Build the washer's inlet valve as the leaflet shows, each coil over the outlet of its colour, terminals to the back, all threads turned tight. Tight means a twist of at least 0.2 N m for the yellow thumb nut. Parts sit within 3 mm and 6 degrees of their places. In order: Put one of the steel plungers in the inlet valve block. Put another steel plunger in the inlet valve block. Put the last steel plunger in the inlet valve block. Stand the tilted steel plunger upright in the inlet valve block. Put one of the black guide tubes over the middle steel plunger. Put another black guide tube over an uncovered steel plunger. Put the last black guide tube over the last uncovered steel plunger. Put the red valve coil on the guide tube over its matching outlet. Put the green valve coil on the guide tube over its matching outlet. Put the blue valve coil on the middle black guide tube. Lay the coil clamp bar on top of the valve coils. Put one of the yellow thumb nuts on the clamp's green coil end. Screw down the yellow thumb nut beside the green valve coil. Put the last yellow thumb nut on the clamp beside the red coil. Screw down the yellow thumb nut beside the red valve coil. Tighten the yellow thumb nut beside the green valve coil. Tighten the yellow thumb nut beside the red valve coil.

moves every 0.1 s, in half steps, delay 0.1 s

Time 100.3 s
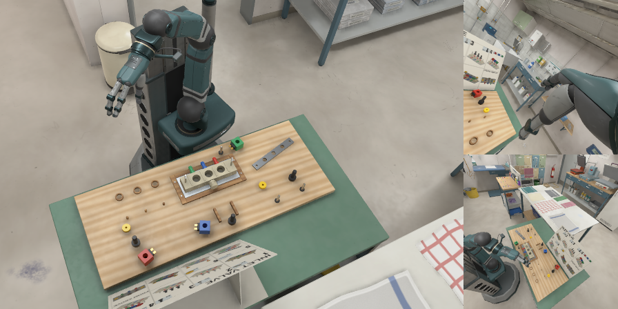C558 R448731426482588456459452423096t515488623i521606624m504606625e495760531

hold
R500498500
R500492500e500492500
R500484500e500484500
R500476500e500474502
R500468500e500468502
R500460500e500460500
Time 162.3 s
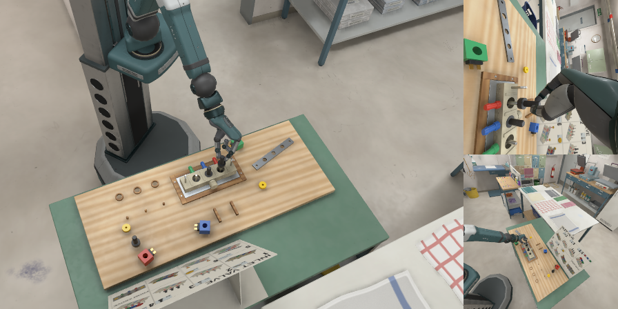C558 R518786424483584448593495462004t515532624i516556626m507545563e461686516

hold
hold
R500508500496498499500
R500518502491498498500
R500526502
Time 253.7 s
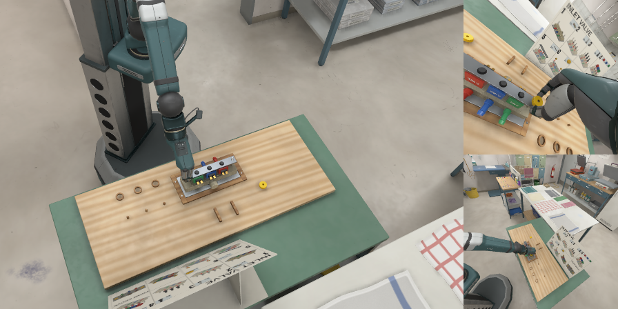C558 R487792411500600500529500404012t515530624i515570626m506543575e454688506

R476502501500504500500i500492498
R481500488500504500500i501491498
R488500482502504500500i501492498
Ri500498500
R497500497500500500500i500502501
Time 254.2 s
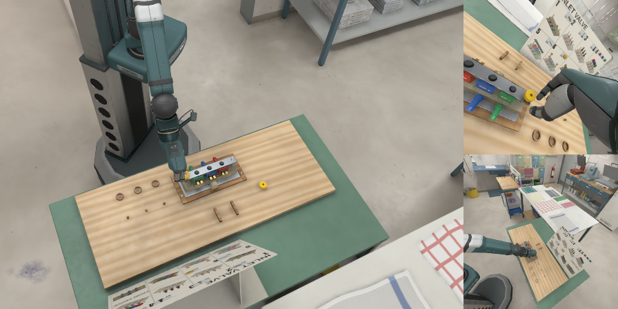C558 R483792409500600501526501403009t515529624i515562625m506543575e453689505

hold
R500500500
R507500496
R519500492500496500500
R526502490
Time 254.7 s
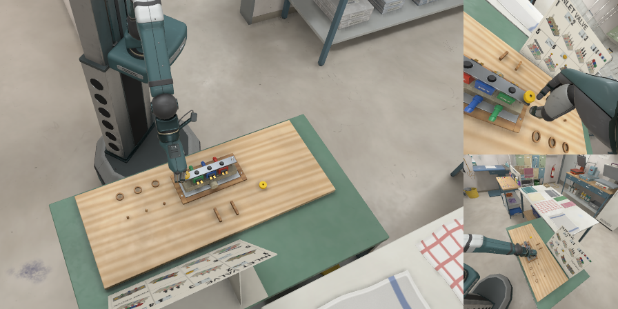C558 R485792408500600500527500404010t515529624i516564626m506543575e453689504

R526502496500496500500
R523500503500496500500
R524500505500496500500
R527500500500496500500t505503500
R527500494498496500500t506506499
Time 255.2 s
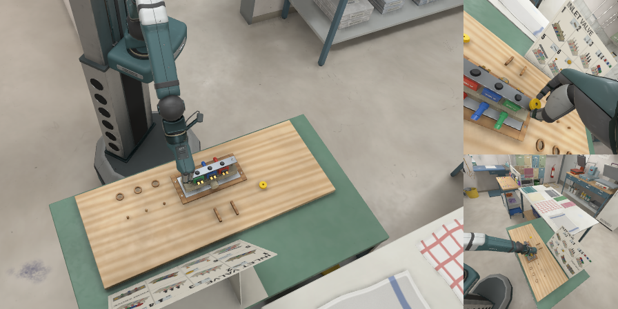C558 R490792408500600501531501405016t512523625i516564626m506543575e455690503

R522500497498496500500t506509499
R513502505t504511498
R502500516t502510498
R489500523t500507499
R480500519500502500500t498500500
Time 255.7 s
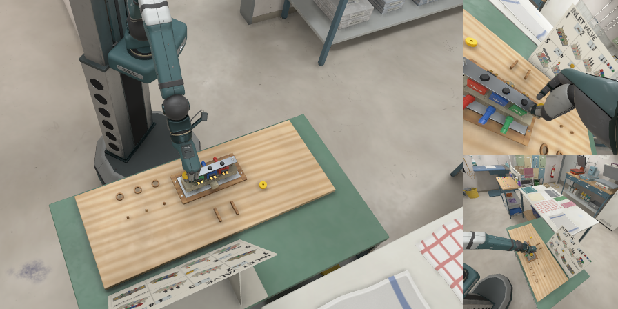C558 R492792410500600500533500406006t518533624i516564626m506543575e456689505

R477500507500504500500t497497501
R477500499500506500500t498496501
R475500497
R471500500502506500500i499496499
R470502505i499493498
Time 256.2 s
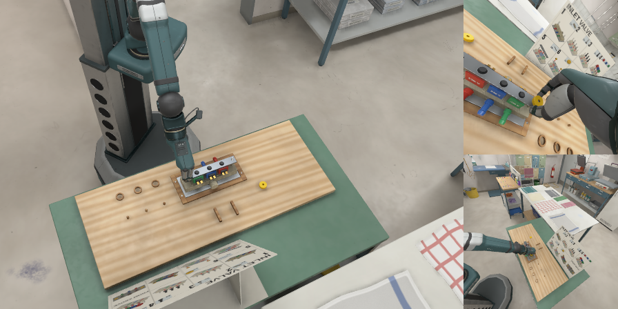C558 R487792411500600500529500404012t516530625i515571627m506543575e454688506

R476502503500504500500i500491498
R484500493i501491498
R497500484i501491498
R511500477
R520500481502498500500i500500501
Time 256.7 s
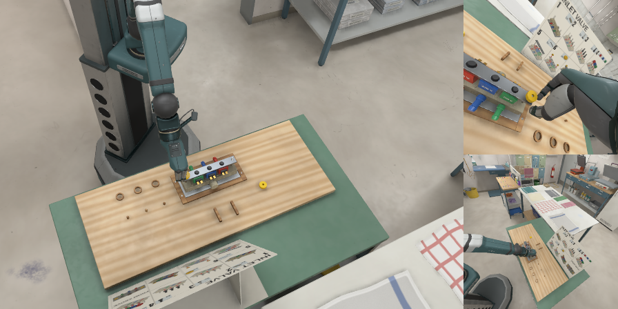C558 R485793408500600500527500404008t516529625i516561624m506543575e454689504

R523500493500496500500i499503501
R521500502500494500500i500504501
R523500503i500502500
R527500500500496500500t504503499
R527500494500496500500t505506499
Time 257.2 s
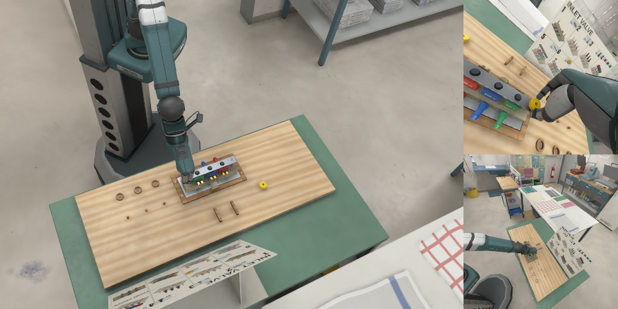C558 R490792408500600501531501405016t511522625i516564625m506543575e455690503

R522500497500496500500t506509498
R515500505t505511498
R503500516t502511498
R489500523t501508498
R480500519498502500500t498500500
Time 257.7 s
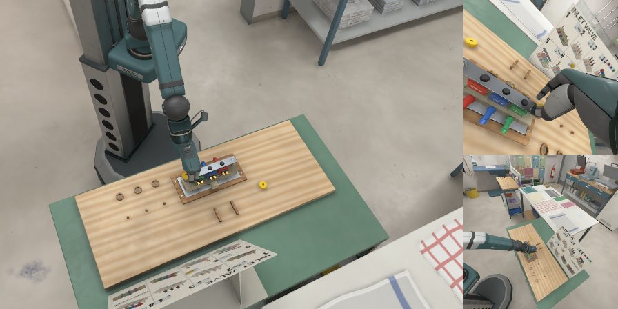C558 R492793410500600501533501405006t518533623i516564625m506543575e456689505

R477500507500504500500t498497501
R477500499500506500500t498496501
R475500497
R471500500500504500500
R471502506500506500500i499494499
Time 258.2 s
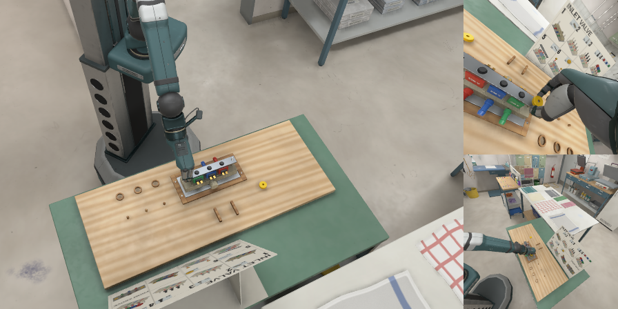C558 R487792411500600500529500404012t516529624i515571626m506543575e454688506

R474502502i500492499
R479502488502504502500i500490498
R488500482i501491498
R495500489500502500500i500498499
Ri500502500
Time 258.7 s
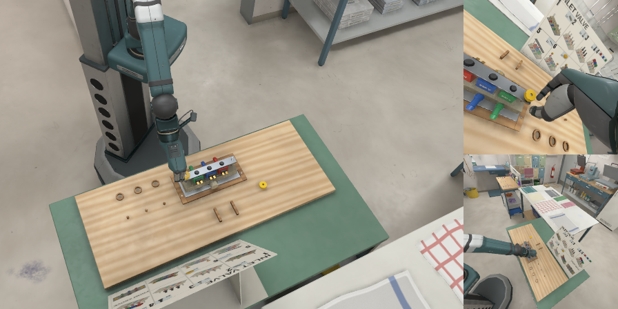C558 R483793409500600500526500404008t516529624i516561624m506543575e453689505

Ri499503501
R500500498i500503501
R503488497500498500500t500490500i500511500
R514466497498494502500t499490500i500510500
R538462496495482505500
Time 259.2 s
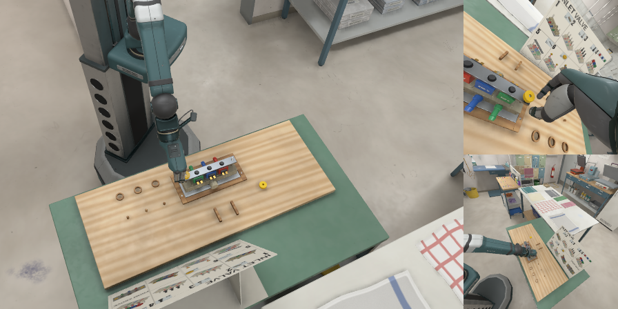C558 R484790408499600500528500404020t515523624i515571625m506543575e453688506

R570480493488468511500
R595504493485458516500
R607514495483454518500
R611516500483452516500
R614516506481454516500
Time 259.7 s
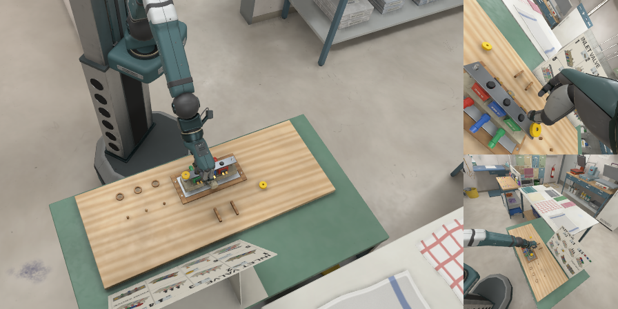C558 R506789406489598485560495420024t515520624i515574625m506543575e461691503

R613516512481454515500
R612516514479456515500
R611518519479456515500
R611518522478458513500
R608516527478460513500
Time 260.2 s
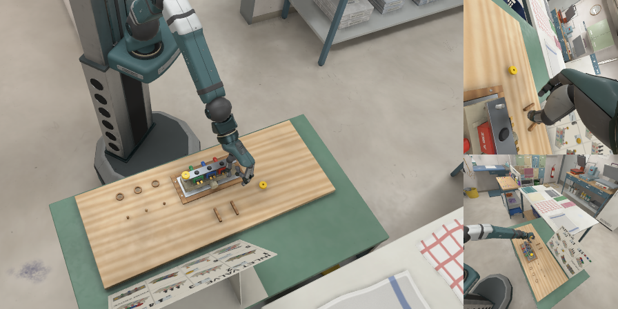C558 R535793409486591462587493452024t515520624i515574625m506543575e473697500

R603518530480462513500
R584526527484468510500
R555540518489480505500
R527538510494490501500
R510520506
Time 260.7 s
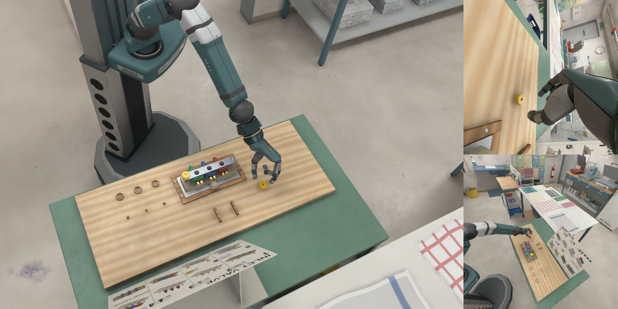C558 R552801413490585448597496474024t515520624i515574625m506543575e482703499

R503504503
hold
hold
R500518500
R500536502
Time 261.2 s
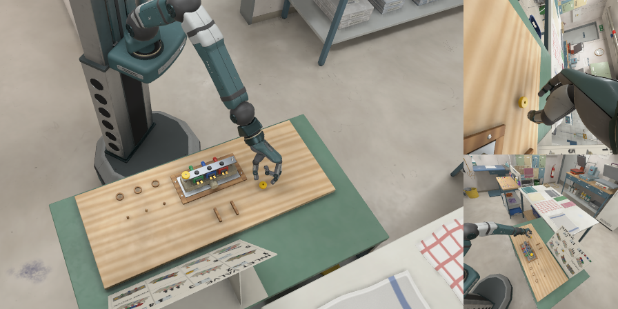C558 R553802414490585448597496475024t515520624i515574625m506543575e483704498

R500544502
R500536500
R500522500
hold
hold
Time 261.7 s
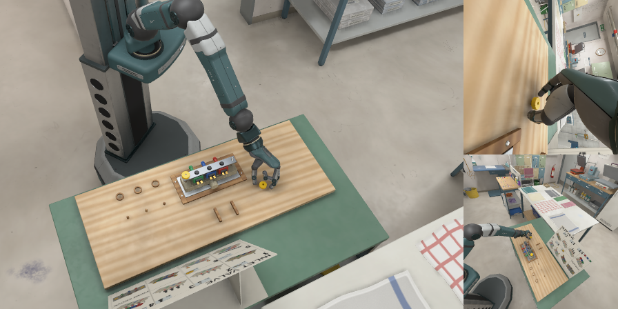C558 R553810414490585448597496475024t515519624i515574625m506543575e485708496

Rt501506500i500495500
Rt500512500i500489500
Rt500512500i500489500
Rt500510500i500489500
Rt500500499i500498499m500500499
Rt501503498i501494497m500500498
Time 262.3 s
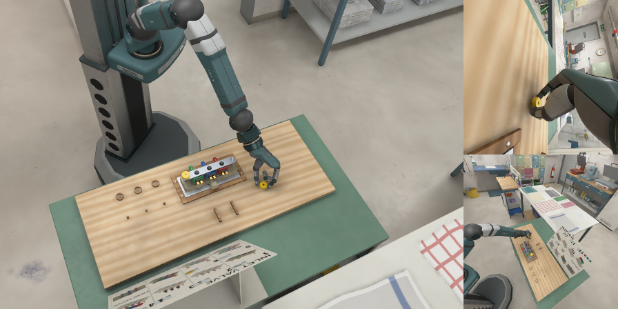C558 R553810414490585448597496475011t514528625i515565626m506543575e485708496

Rt501505498m500500497
Rt501503499i501498499m500500497
Ri500499500m500500497
Rm500500497
Rm500500497
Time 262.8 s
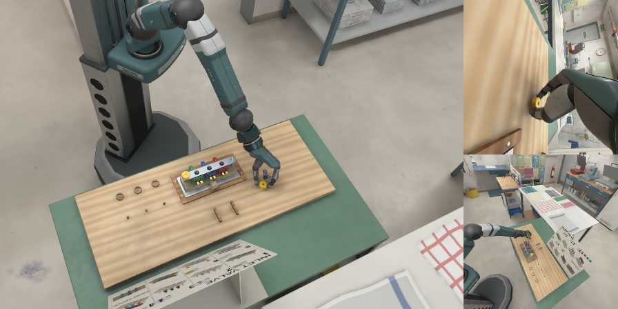C558 R553810414490585448597496475012t515527624i515565625m506543570e485708496

R498496500
R489478505
R476458511500502500500
R455442520500504500500
R439440530500506500500
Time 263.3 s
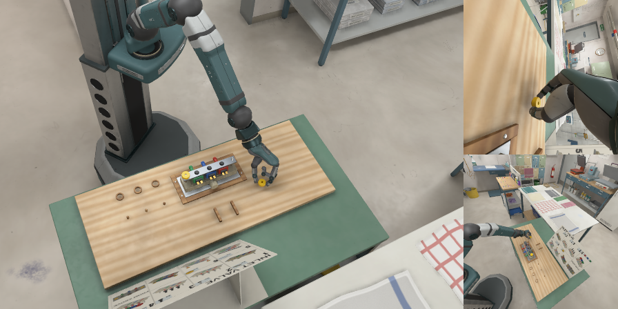C558 R549804416490585448596496474012t515528624i515566625m506543568e480701500

R430440534500506500500t500503499i501496499m500501499
R428440536500506500500t500504499i501495499m500501498
R428442536500506502500t500506499i501494499m500501498
R434448535502506502500t500507499i501493499m500500497
R451476527i501492498m500500497
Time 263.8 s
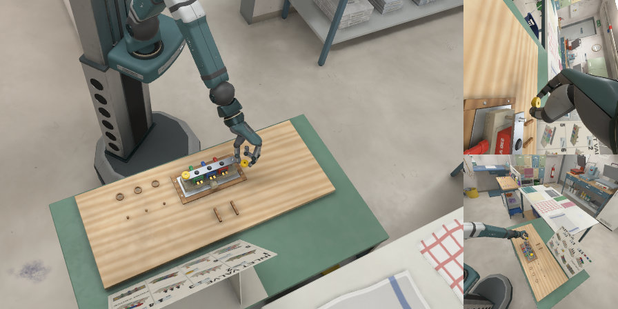C558 R532789425487584448595495469012t515528624i516565625m506544566e466688514

R467506516500504500500t501508498i501491497
R483516506t501507498i501493498m500501499
Rt500504499i500497499
R500502500500500502500t500503500i500498500m500500501
Rm500499502
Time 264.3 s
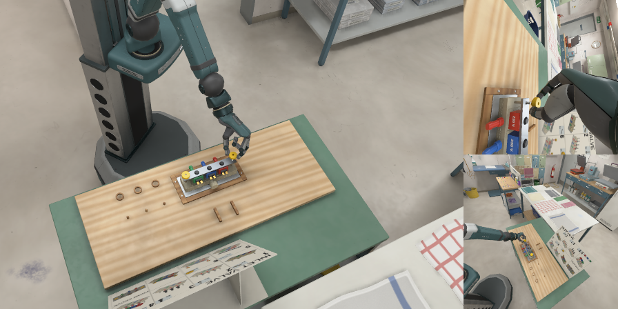C558 R526789428486585448594495467012t515528624i516565625m506545563e464687515

R500500500m500499503
R500500500t500505499i500495499
R500508502497496505500
R500516502494490510500
R500518502
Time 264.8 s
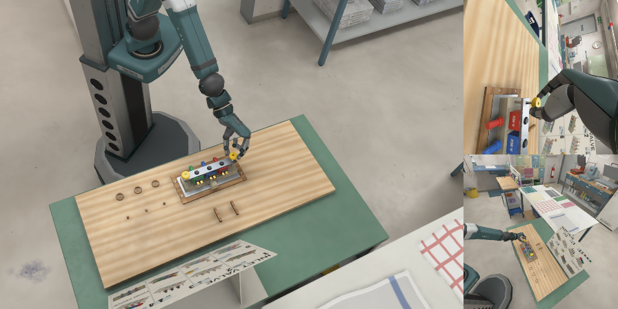C558 R526790428486584447595497470012t515528624i515565625m506544566e465687515

R500514500
hold
hold
Rt500505499i501495499
hold
R500500498504504499500t500504499m500500501
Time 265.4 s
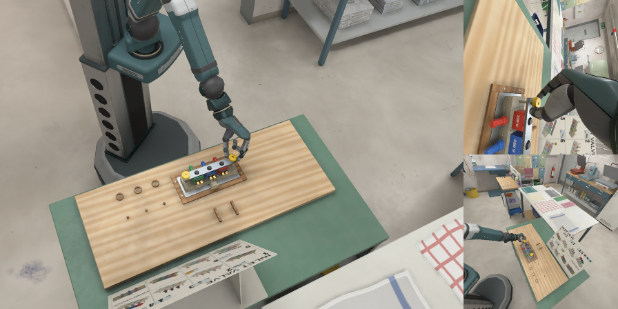C558 R526792428485583446596499472012t515528624i515565625m506544566e465688514

R499500494522524489500i500496499
R498498492542546476500m500500501
R498498490547556471500m500500501
R496498491541554472500
R496498493535554472500
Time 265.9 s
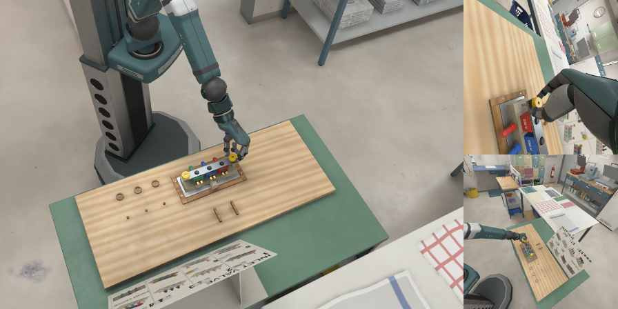C558 R526792428488597479579496439011t514528624i515565625m506544567e466689511

R494500493532554470500
R492500493528556467500
R493500495521552467500t502502500i501496500
R493500497514534479500t500501500i500499500
Rt500499500i500501500
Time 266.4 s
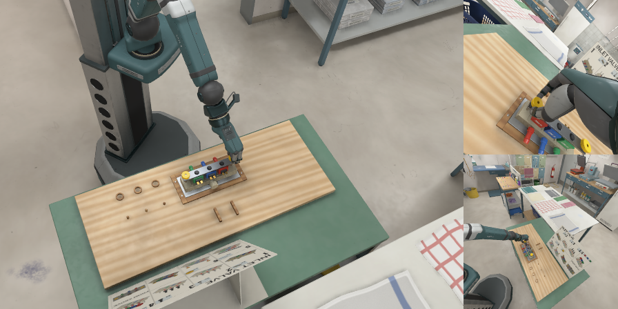C558 R525792428510599501544497410011t514529624i515566626m506544567e465689510

Rt500496500i500503500
R500500500t500495500i500504500
Rt500497500
Rt501498500m500500502
R500500500m500500504
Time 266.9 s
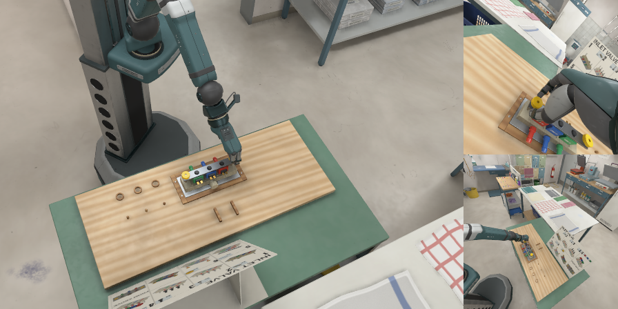C558 R525792428511599502543497410018t514524624i515570626m506544568e465689510

R498500498498498502500m500500505
R482498492496490511500m500499503
R468498487497480521500t501504500i500494499m500500503
R475498489498484517500
Ri500495500
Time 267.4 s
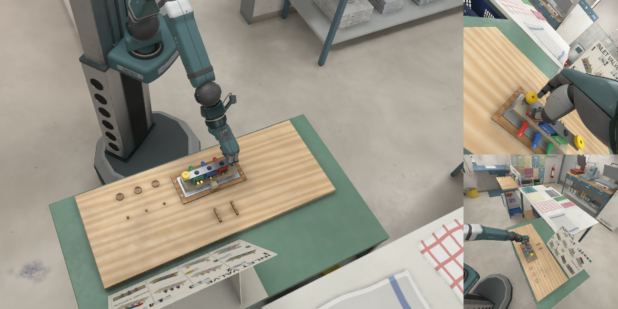C558 R521792426500600500552500415013t515526624i515566625m507543574e464689510

R498500498t500501500i500499500
Rt500503499i500496499m500500498
Rt500501500i500498500m499500500
R502500500t500502499i500496499m500500498
R514500497500498500500t500502500m500500497
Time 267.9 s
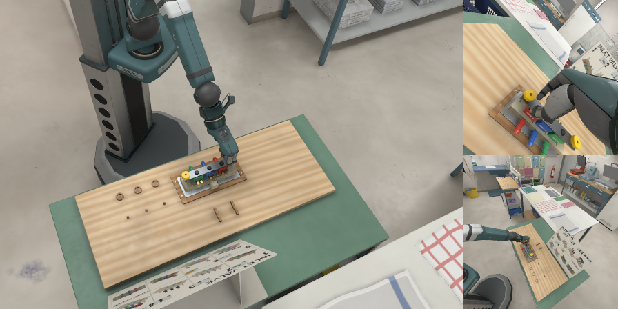C558 R520792425500600500552500415009t515529624i515563625m506543573e464689509

R526500496500496500500t500499500i500501500m500500501
R527500500500496500500t500501500i500499500m500500501
R524498507500496500500t500499501i500504501m500500502
R523498509500496500500m500500502
R525500509500496500500
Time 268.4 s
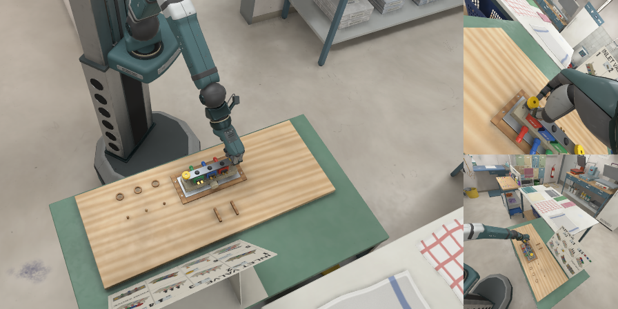C558 R526792426500600501556501417014t512525625i516564625m506543573e466690509

R526500505500496500500t504505500
R525500503498496498500t505507499
R518500506498496498500t505510499
R505500513t503511498
R489500517500500500500t501509498
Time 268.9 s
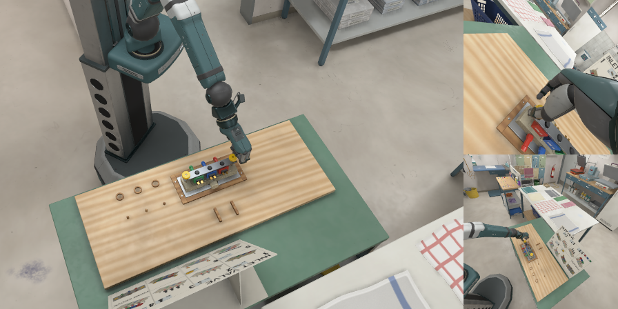C558 R530792428500600500558500419009t517530624i516565625m506543575e467690509

R477500517500502500500t499501500
R475500508500504500500t498497500
R477500497500504500500t498496501
R479500488500504500500i499498500
R475500489502506500500
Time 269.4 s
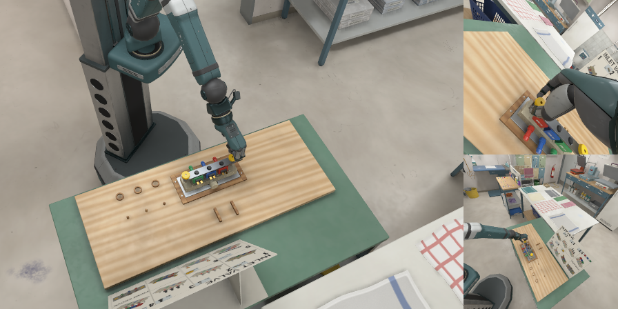C558 R525792429500600500556499417012t515529624i516569626m506543575e465689511

R472502494i499494499
R471502498500504502500i500492499
R480502494i501490498
R493500485500502500500i501490498
R510500481i501491498
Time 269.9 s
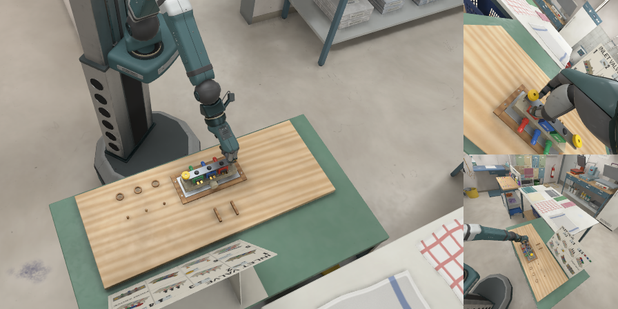C558 R521792427500600500553500415010t515529625i515564625m506543575e464688510

R523500483500498500500
R525500494500496500500i500502500
R522500505500496500500i500505501
R521500510500496500500i499505501
R525500509500496500500t503503499
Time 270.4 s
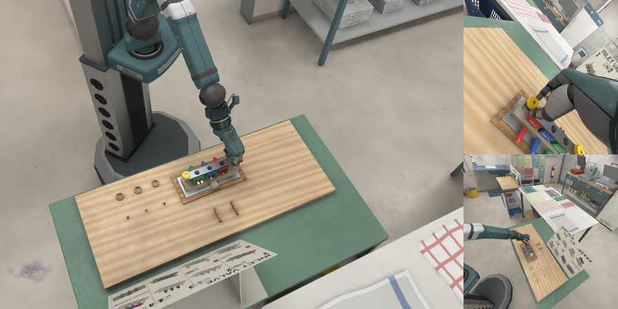C558 R526792426500600500556500417013t511525625i516564625m506543575e466690509

R526500505500496500500t505504499
R525500501500496500500t506507499
R518500506t506510498
R507500515500498498500t503511498
R490500519t501510498
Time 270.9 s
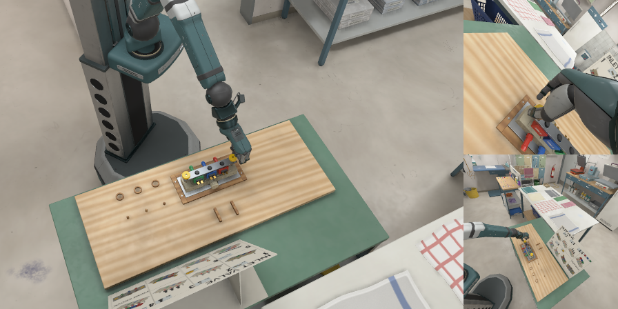C558 R530792428500600500558500419009t518530624i515564625m506543575e467690509

R477500515500502500500t499502500
R475500506500504500500t498497501
R479500497500504500500t498496501
R477500491500504500500
R473500490500504500500i500496499
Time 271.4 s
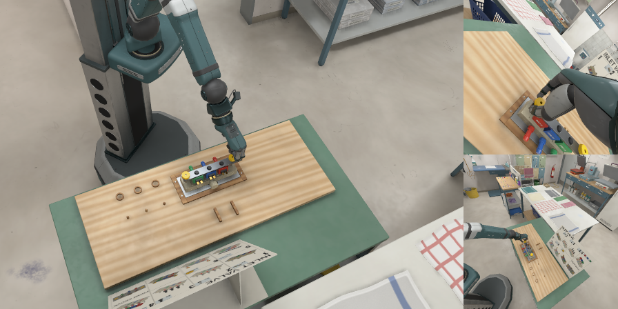C558 R525792429500600500556500417012t516530624i515570626m506543575e465689511

R472502494500504500500i500494499
R473502498502504502500i501492498
R481500490502504502500i501490498
R489500480500504500500i501490498
R496500482i501493499
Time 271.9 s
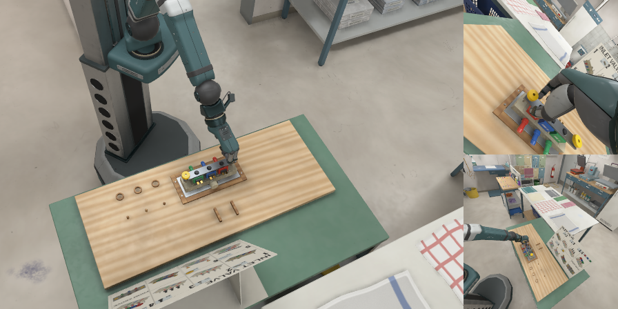C558 R520792426500600500553500415009t516529624i515562625m506543575e464689510

R498500492i500500501
Ri500503501
Ri499504501
R502500500
R514502497500498500500
R526502496500496500500
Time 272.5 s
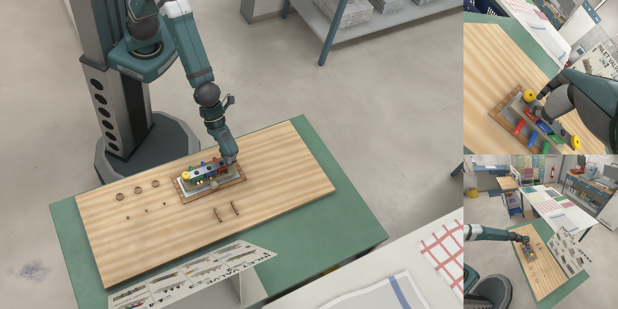C558 R521792425500600500553500415010t516529624i515564626m506543575e464689509

R527502500500496500500
R522500507500496500500
R521498510500496500500
R525500509500496500500
R528500504500496500500t504504500
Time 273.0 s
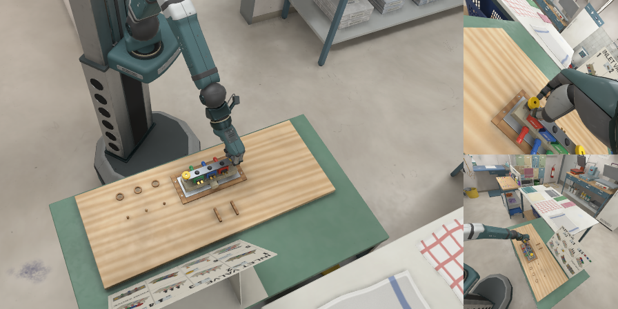C558 R526792426500600500556500417015t511524625i515564626m506543575e466690508

R527500502500496500500t506507499
R518500506t505510499
R505500515t504512498
R490500519t502510498
R477500515t499502500
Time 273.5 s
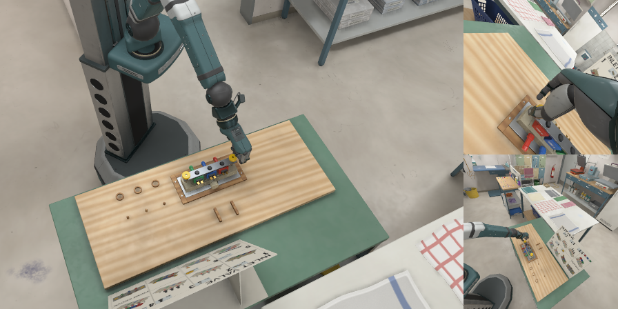C558 R530792429500600500558500419008t517531624i515564626m506543575e467690510

R475500506500504500500t498497501
R479500497
R477500491500504500500
R473500490500506500500t499498500i500496499
R470500494i500494498
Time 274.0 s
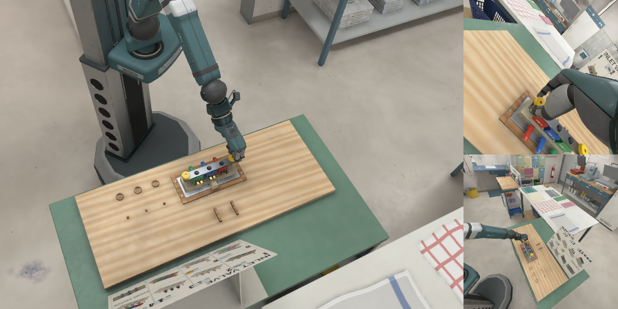C558 R525792429500600500556500417012t516530625i515570627m506543575e465689511

R473502498500504500500i501492498
R482502494500504500500i501490498
R493500487i502490498
R510500481i501492498
R523500483500498502500
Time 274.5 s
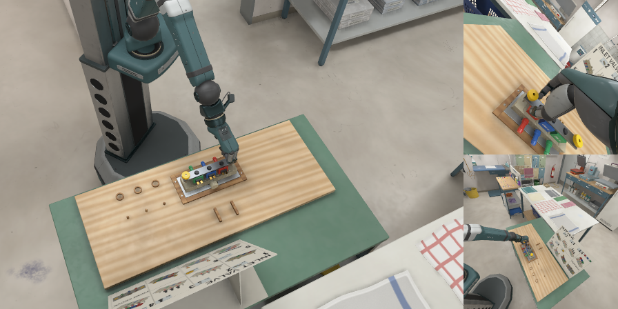C558 R521792426500600500553500415009t515529625i516562625m506543575e464689509

R525500494500496500500i500501501
R522500505500496500500i500504501
R521498510500496500500i499504501
R523500509500496500500t503503500
R526500505500496500500t505505499
